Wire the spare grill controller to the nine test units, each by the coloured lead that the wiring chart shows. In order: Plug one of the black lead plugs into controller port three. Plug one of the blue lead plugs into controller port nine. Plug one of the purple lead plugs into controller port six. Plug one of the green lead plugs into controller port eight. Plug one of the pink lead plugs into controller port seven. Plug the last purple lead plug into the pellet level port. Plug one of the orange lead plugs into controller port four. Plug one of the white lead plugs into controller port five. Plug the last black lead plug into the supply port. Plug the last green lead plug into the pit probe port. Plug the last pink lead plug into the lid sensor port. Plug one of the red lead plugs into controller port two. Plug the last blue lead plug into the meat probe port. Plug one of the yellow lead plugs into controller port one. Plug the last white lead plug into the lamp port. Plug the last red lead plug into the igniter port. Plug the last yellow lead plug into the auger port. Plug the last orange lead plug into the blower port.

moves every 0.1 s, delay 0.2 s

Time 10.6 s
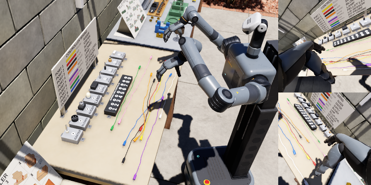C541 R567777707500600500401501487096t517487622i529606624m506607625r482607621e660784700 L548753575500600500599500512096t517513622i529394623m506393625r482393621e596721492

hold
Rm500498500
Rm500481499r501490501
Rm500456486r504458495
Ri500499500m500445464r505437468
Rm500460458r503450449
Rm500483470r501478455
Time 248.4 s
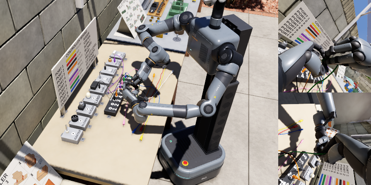C541 R500776584437576515478501402002t517533624i524551625m506553625r487541558e516752687 L497780589523496597595523478000t517467607i525445609m506455564r486457557e597777536

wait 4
R500500500 L499499500t502495498i500505498
L498500500t501500500i500501500e497496498
Lt500501500i500499500
R501500500 L499501499t500501500i500498500
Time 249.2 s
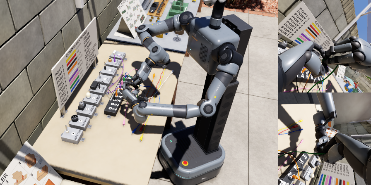C541 R500776584437576515478501402003t517534624i524552625m506554626r487542557e515752687 L497780589523496597595523478001t517467608i525445609m506455564r486457557e597777537

R502498499 L498503499t500501499i500497499
R504495499 L495505497t500502499i500497500
R504495499t502518494i499489496m500489495r500501499 L493506488t501505499i501493500m500501504r500501504
R503496499t502516495i499490497m500491496 L492505479m500500506r500502506
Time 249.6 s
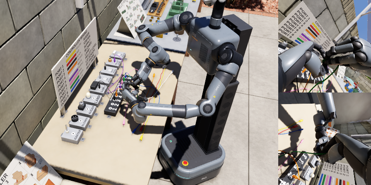C541 R500776584437576515478502402002t517534624i524551625m506554626r487542557e515752687 L497780589523496597595523478004t516470608i525443609m506455564r486457557e596776536

L492504477t501501500m500500506r500502507
R501499500 L493502480m500500506r500501505
Rm500490496 L497501489m500501505r500500503
Lr500500502
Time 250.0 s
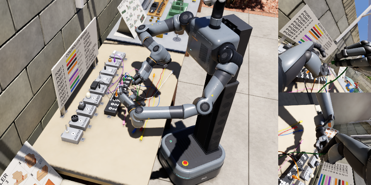C541 R501774584437576515478501402002t516533624i524550625m506554626r486543556e515752686 L493782581523496597595523478011t517474607i526436609m506455569r487459563e591773537

Lm500500502
hold
R499500501
R496500505499500499500 L499501498497499500500
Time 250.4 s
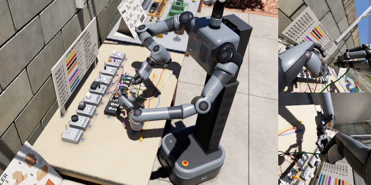C541 R502774584437576515478501402002t516533624i524550625m506553626r486543556e515752686 L492783578523496597595523478010t518472607i526436609m506456574r487460566e589772537

R492501511499499498500 L498501496494498500500
R486502520499499496500 L499502495490497499500
R481503528498499494500e506492538 L500503493487496499500
R478503533498498492500 L501504491485494498500
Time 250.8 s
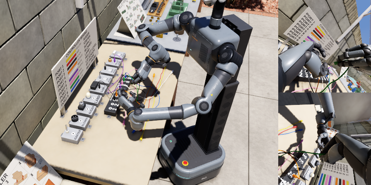C541 R500775586438577514479501402002t516533624i524550625m506553626r486543556e516752690 L492783577522500598595522479010t518472607i526436609m506456575r487460566e590772536

R476503534498498492500 L500504491483494498500
R475503534497498492500 L500504491483494498500e513486479
R475504535497498492500t502520494i499490496m500490495 L500503490483494498500
R475505535498498492500t502521493i499489496m500489494 L500504490483494498500
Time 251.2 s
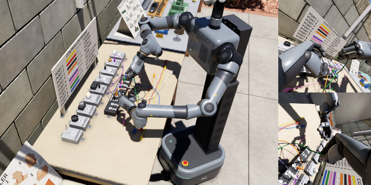C541 R490776599447584511481501402002t516532624i524550625m506553626r486543556e519748707 L492786574515521597597514482010t518472607i526436609m506456575r487460566e596769529

R475504535498499492500t503523492i499489495m500488493 L500504491483494498500
R475504534498499492500t503522493i499490496m500489494e514475526 L500505491483494498500
R475504534498498492500t502520494i499491496m500490495e513477521 L500505491483494498500
R475505534498498492500t502518495m500491496e512481517 L500505491483494498500
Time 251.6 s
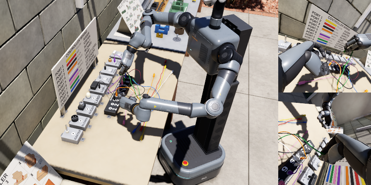C541 R480778614458590506483499401002t516532624i524549625m506552626r486543556e526740722 L491789569508545589599507488010t518472607i526436609m506456575r487460566e601762521

R476507534498498492500t502519494m500491495 L500505492483494498500
R476509534498499493500t503522493i499491497m500490495 L499504492483494498500
R476511534498499493500t503520494i499493497m500491495 L499505492483494498500
R476512533498498492500t503522493i499492497m500490495 L500508492483494498500
